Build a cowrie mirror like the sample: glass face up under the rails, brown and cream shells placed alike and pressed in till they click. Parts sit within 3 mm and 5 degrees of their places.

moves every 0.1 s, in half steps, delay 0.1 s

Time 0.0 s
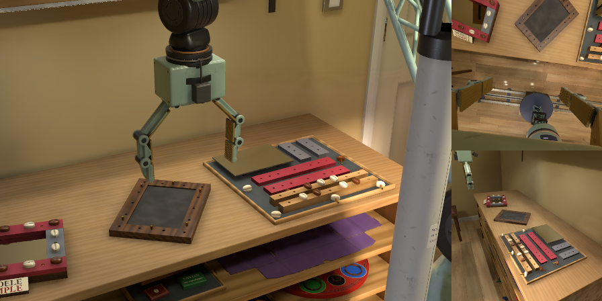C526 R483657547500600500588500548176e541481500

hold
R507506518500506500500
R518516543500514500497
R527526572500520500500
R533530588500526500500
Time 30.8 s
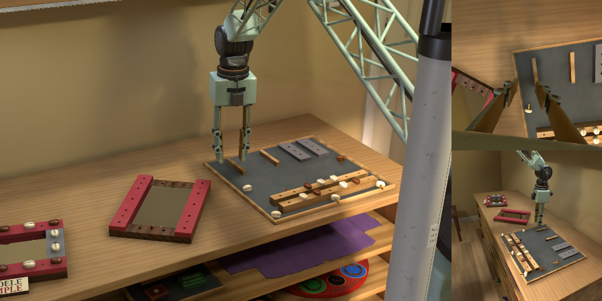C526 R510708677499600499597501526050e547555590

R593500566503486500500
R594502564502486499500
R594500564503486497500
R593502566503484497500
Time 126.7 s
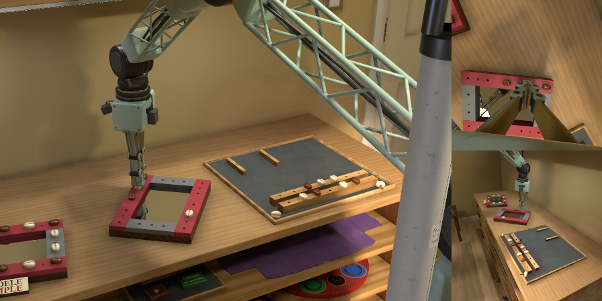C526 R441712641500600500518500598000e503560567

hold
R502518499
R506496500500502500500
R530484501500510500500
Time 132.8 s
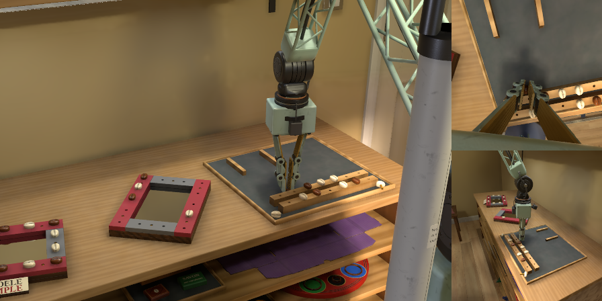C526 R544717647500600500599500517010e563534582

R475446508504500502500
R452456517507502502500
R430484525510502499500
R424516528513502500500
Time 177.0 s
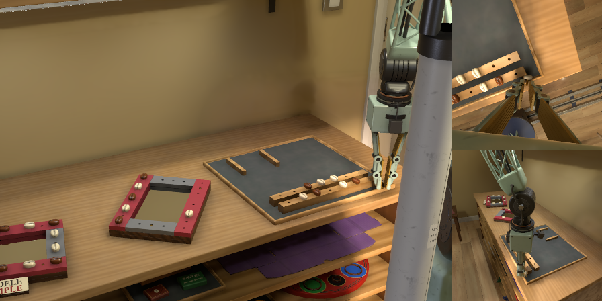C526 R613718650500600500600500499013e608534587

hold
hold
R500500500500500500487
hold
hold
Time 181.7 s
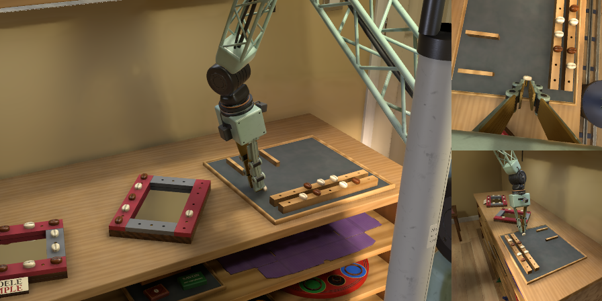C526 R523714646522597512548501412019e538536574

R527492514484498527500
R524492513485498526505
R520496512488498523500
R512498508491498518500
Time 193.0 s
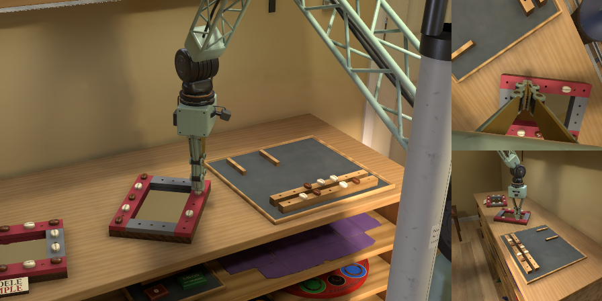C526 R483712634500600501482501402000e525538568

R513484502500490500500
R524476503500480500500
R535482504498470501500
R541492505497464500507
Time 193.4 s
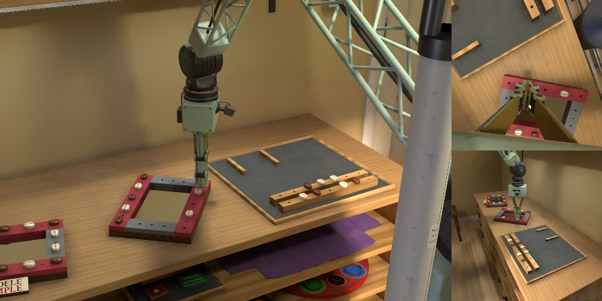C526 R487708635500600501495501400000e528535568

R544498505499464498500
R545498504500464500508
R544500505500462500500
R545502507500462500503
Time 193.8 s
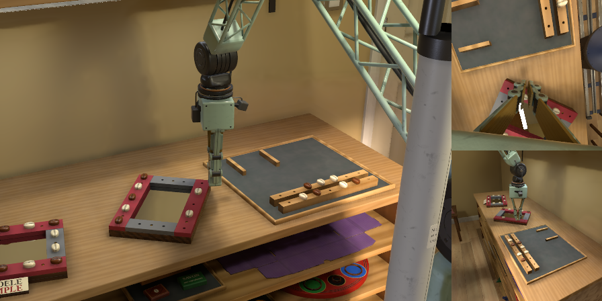C526 R496708636499600500523500403006e534533570

R544500505499462498500
R545498504500464497503
R544500505502464499500
R544500505500464500500
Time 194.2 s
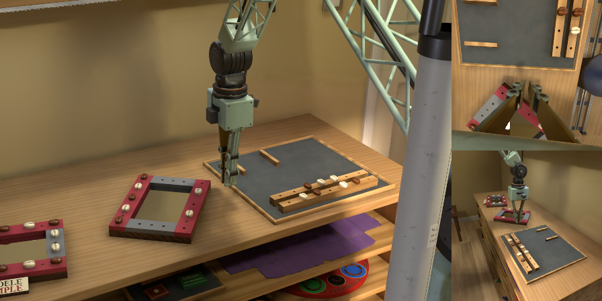C526 R506708637499600500548501412011e539531571

R545500507500462500500
R544500505499462498503
R545500504500464497500
R544500505500462497500
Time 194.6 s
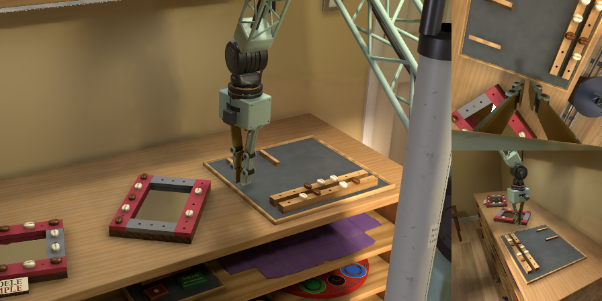C526 R515708638499600500571501429014e545530573

R544500505500462500500
R545502507500464500504
R544500505499464498500
R544500505500464497500
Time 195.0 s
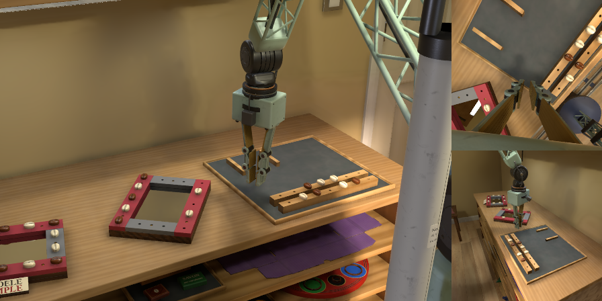C526 R524708640499600500587501451018e551529574

R544500505502462499500
R544500505500462500504
R545500507499462498500
R544500505499464498500
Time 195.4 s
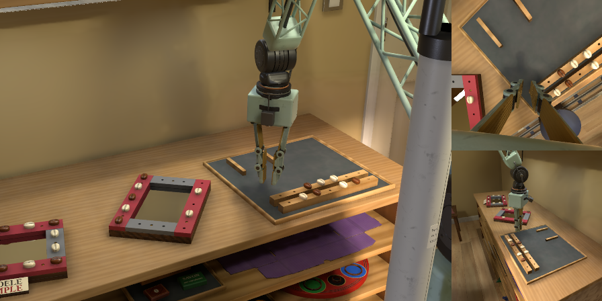C526 R534708641499600500597501477022e557528576

R544500502502464499500
R545500504502464499503
R544500505500462500500
R543498508499462498500
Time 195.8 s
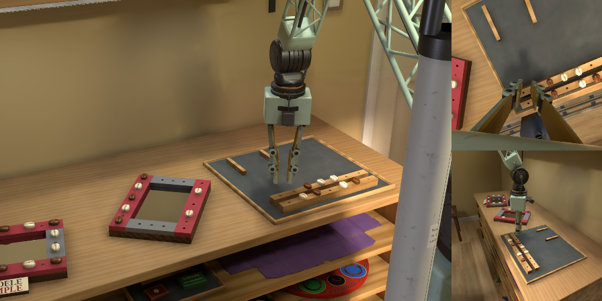C526 R543708642499600500600501505025e563527577

R545500507500464497500
R544500505502464499504
R545494504500462500500
R544490505499464498500
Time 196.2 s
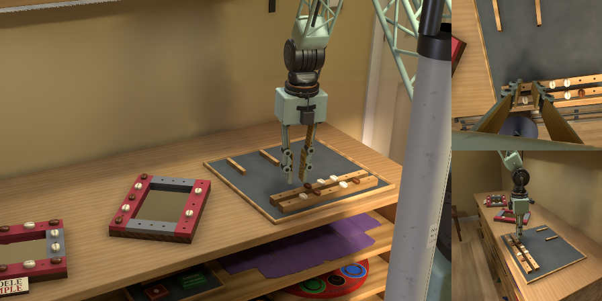C526 R552707643499600500595501532029e569526578

R538492505500468497500
R532500504502474499500
R518504500500484500500
R506508500
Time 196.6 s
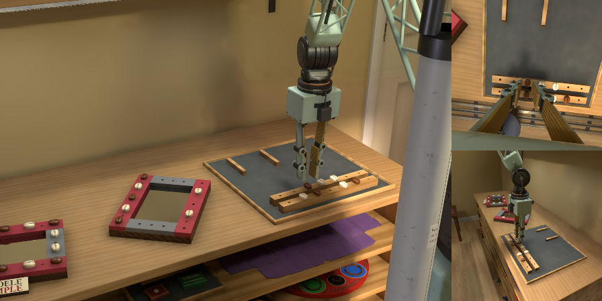C526 R559707644499600500587501550029e573525578

R500508500
hold
R500502500
hold
hold
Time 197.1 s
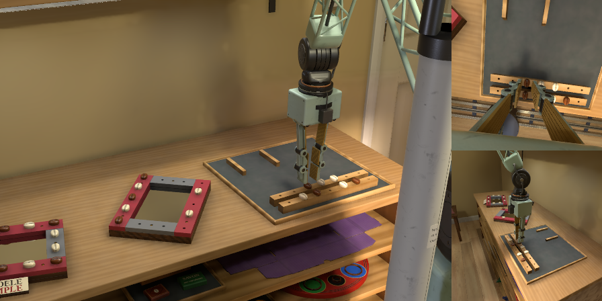C526 R559708644499600500587500550029e573526579

hold
R500512500
R498524501
R500530503
R500522500
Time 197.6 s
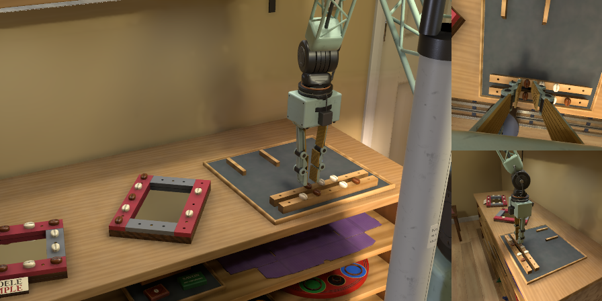C526 R559711644500600500587500550029e572529581

R500514500
hold
R500502500
R500500500500500500485
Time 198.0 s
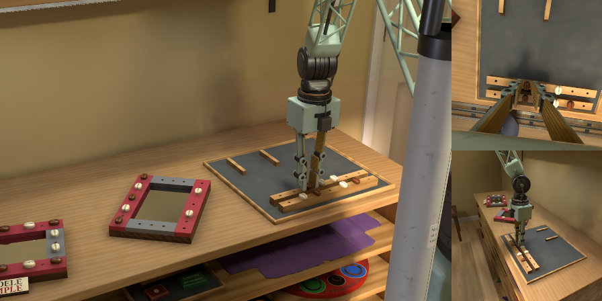C526 R559714644500600500587500550029e572530582

hold
hold
hold
hold
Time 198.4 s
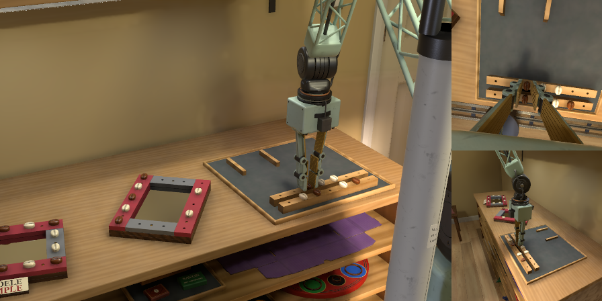C526 R559714644500600500587500550018e572530582

hold
R500500500500500500494
hold
hold
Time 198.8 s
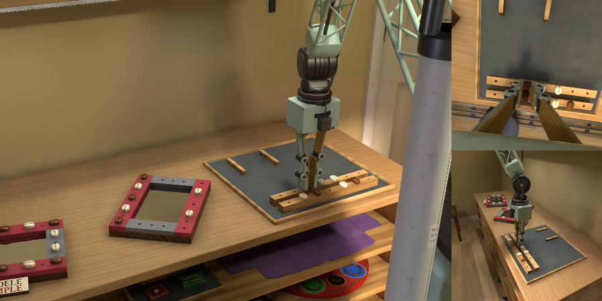C526 R559714644500600500587500550017e572530582

R500482500
R500464500
R494448500
R483452501500504500500
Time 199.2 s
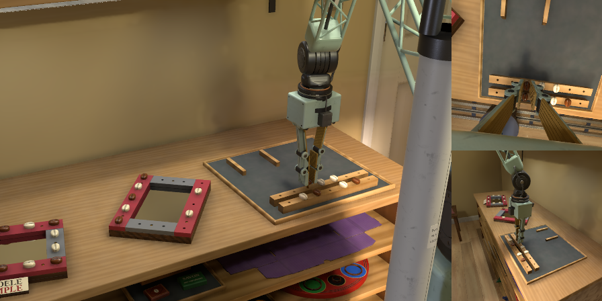C526 R558708644499600501587500550017e573526578

R451464505499514498500
R418480509499522498500
R394494511499526498500
R387498512500528500500
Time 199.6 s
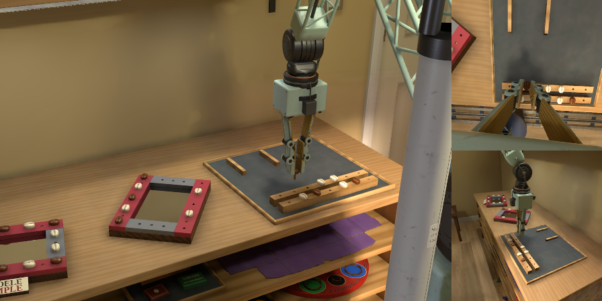C526 R543702646501600499593499537017e563525576

R385500513501530502500
R385502513503530503500
R387500512503528503500
R387502512501528504500
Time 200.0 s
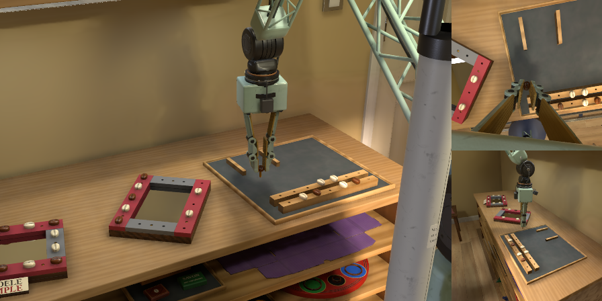C526 R519702648502600500599498516017e549530575

R387502512501530504500
R387500512501530504500
R391500511503528503500
R403502512503526503500
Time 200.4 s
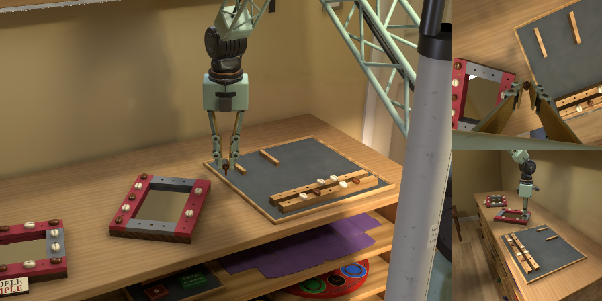C526 R496702650501600499600499494017e535537574

R428508508503518503500
R457514505501510504500
R483514504501504504500
R497510503
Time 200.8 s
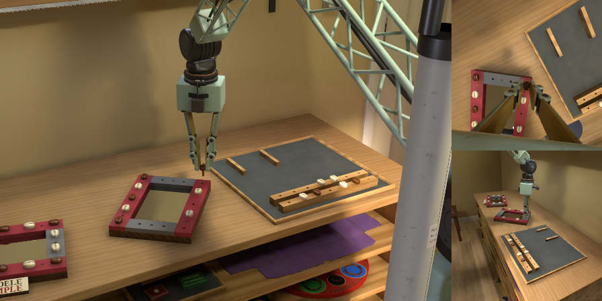C526 R485704651501600500599499484017e529542574

R502508499
R502504499
hold
hold
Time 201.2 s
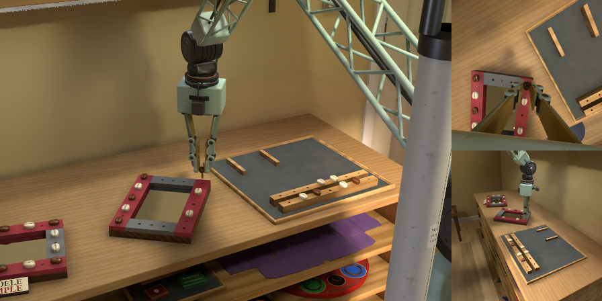C526 R485705651500600500599500485017e529542574

hold
R499504493
R498506486
R498512488
R499518496
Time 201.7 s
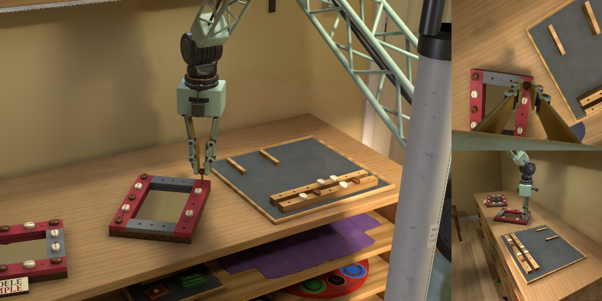C526 R485706649500600501599500485017e529542574

R500528500
R500530500
R500526500
R502520499500502500510
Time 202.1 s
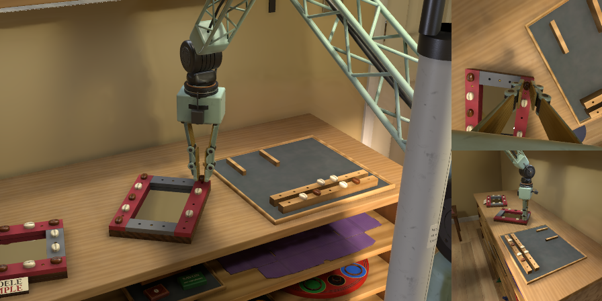C526 R485712649500600500599500485017e528546576

R502510499500502500508
hold
hold
hold
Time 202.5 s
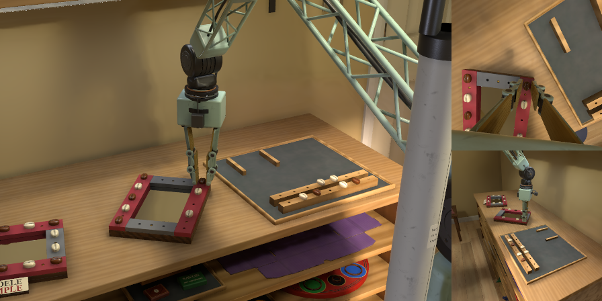C526 R485713649500600500599500484025e528547576

hold
R500484500
R500472500500500500475
R500474500
hold
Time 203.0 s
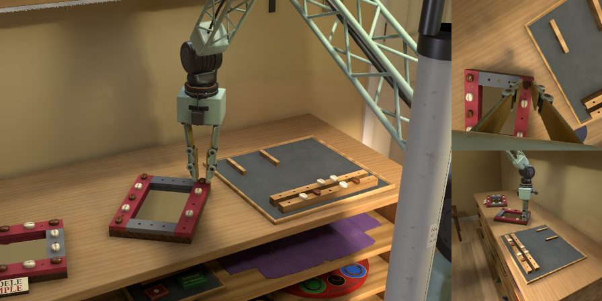C526 R485710649500600500599500484025e528544575

hold
hold
hold
R500502500
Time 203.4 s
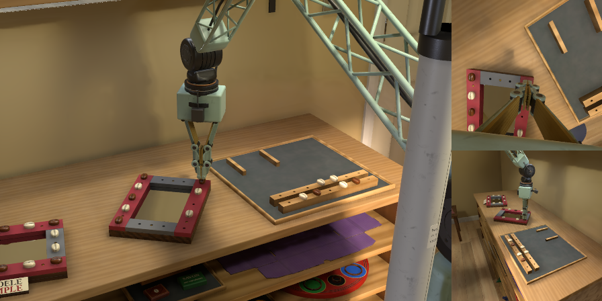C526 R485709649500600500599500484000e528544575

R500514500
R500528500
R500536500
R500540500
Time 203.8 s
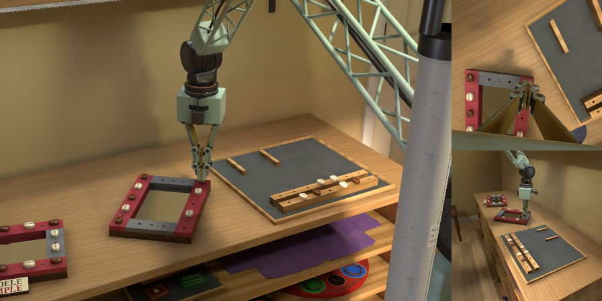C526 R485711649500600500599500484000e528546576

R500542500
hold
hold
R500518497
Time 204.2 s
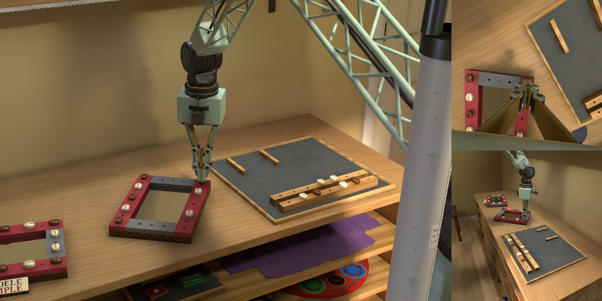C526 R485712649500600500599500484000e528546576

R505496496500498500500
R526484491500492500500
R554476483500484500509
R581480478500478500500
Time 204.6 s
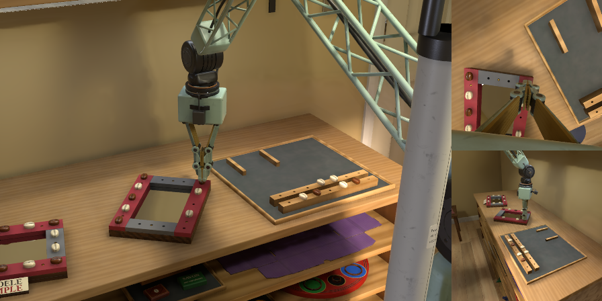C526 R488710648500600500599500488000e531541574

R599492471500472500513
R606500468500470500500
R608500466499470498505
R606498468497470497500
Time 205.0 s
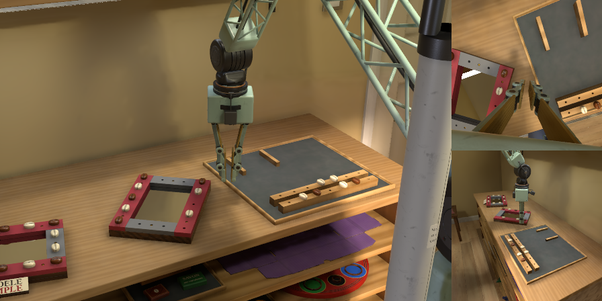C526 R509708642499600502600501508016e544531573

R605500469497470497505
R608498469497470497500
R608498469497470497504
R605494469497470497500
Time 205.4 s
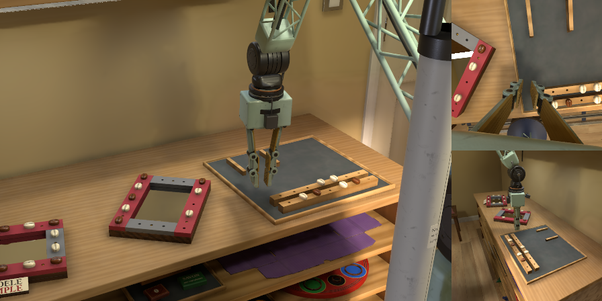C526 R531708636499600501595501530026e557524573

R599490468497472497503
R583492474497476497500
R564498480497482497500
R535506491
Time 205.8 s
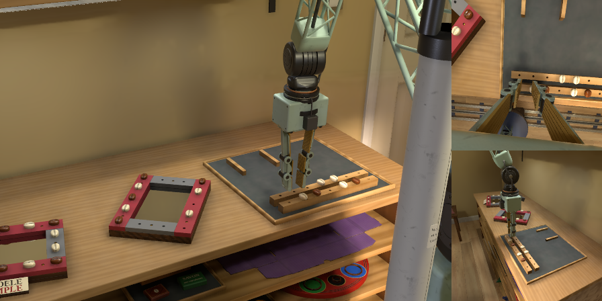C526 R551706630498600501588501548030e568519572

R512508498
R498506501499500496500
R498504501
R500502500
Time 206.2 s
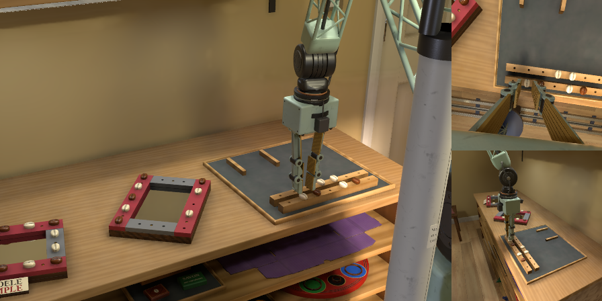C526 R554708629499600500587500550030e569520573

hold
hold
hold
R498512501
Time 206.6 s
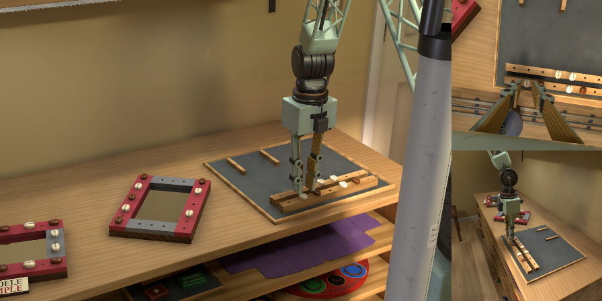C526 R554708629500600500587500550030e568520573

R500524500
R500530500
R500524500
R500512500
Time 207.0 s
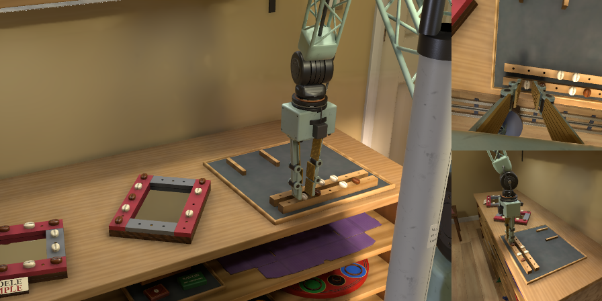C526 R554713629500600500587500550030e568524576

R500506500
hold
R500502500500500500484
hold
